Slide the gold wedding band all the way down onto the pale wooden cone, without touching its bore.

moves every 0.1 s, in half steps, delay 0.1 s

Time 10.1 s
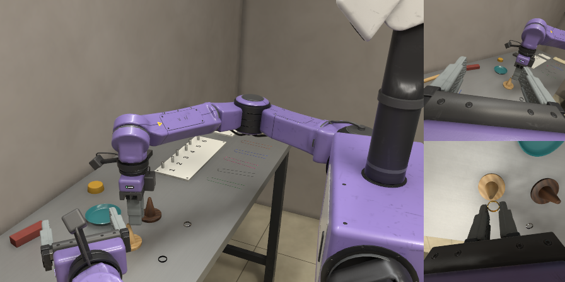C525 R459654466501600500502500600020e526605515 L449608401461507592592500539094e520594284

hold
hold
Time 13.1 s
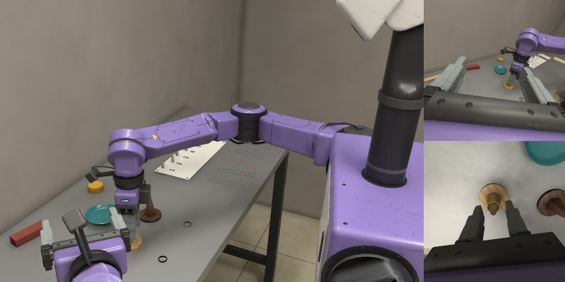C525 R457662466500600500502500600039e525609514 L449608401461507592592500539094e520594284

R500482502
R500460502500500500508
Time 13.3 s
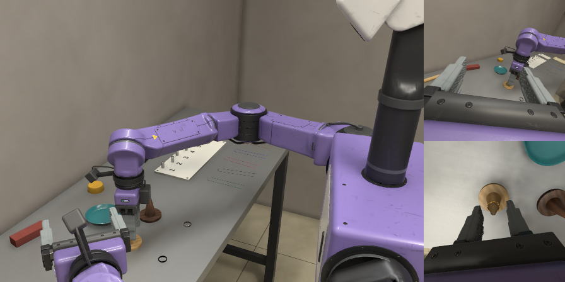C525 R457662466500600500502500600042e525609514 L449608401461507592592500539094e520594284

R500432500
R500412500500500500506
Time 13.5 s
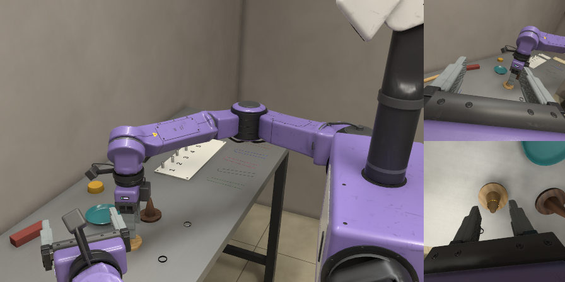C525 R457660466500600500502500600050e526608514 L449608401461507592592500539094e520594284

R500400500
R500398500
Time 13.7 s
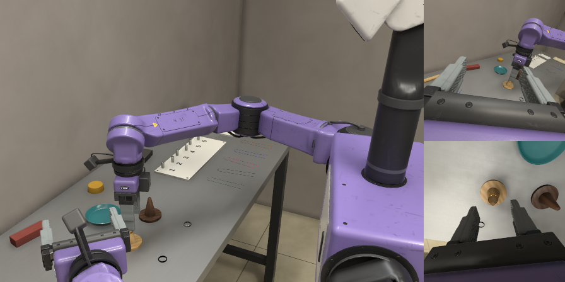C525 R457652466500600500502500600056e525604514 L449608401461507592592500539094e520594284

R500402500
R500410500
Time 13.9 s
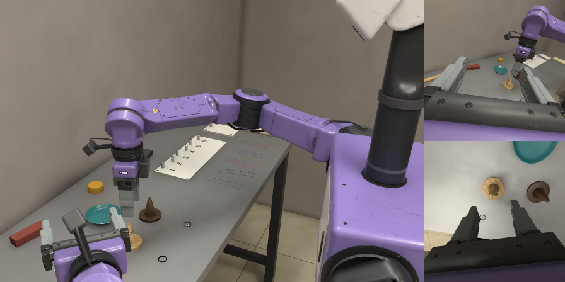C525 R457643466500600500502500600056e525599513 L449608401461507592592500539094e520594284

R500434498
hold
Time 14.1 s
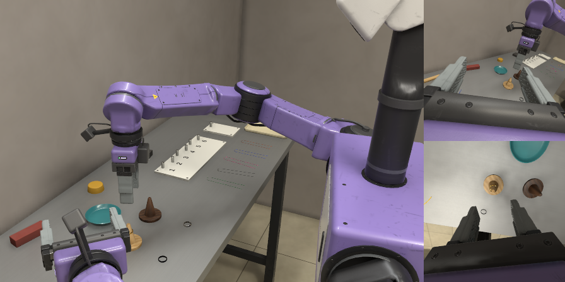C525 R457634466500600500502500600056e525594512 L449608401461507592592500539094e520594284

R500490500
hold
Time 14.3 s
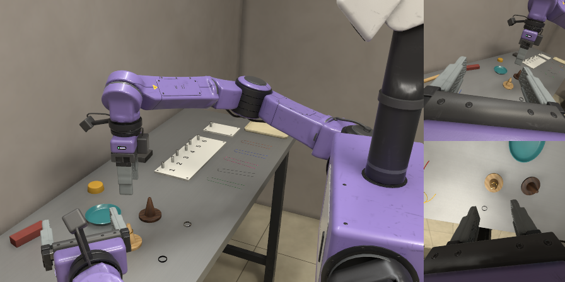C525 R457630466500600500502500600056e525591511 L449608401461507592592500539094e520594284

hold
hold
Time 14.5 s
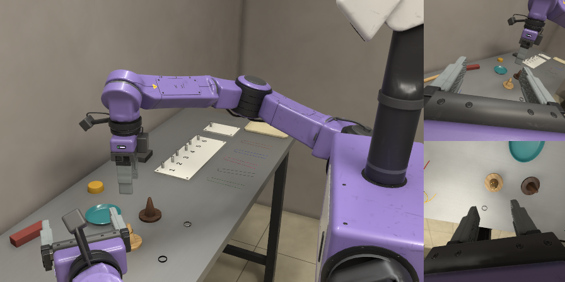C525 R457630466500600500502500600056e525591511 L449608401461507592592500539094e520594284

hold
hold
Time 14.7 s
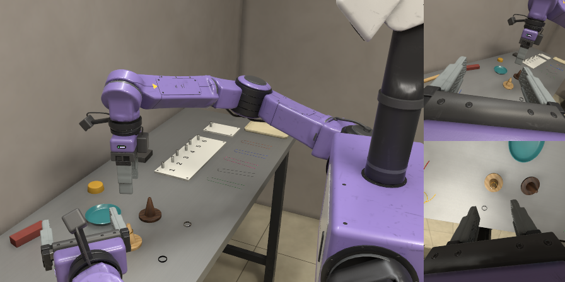C525 R457630466500600500502500600056e525591511 L449608401461507592592500539094e520594284

hold
hold
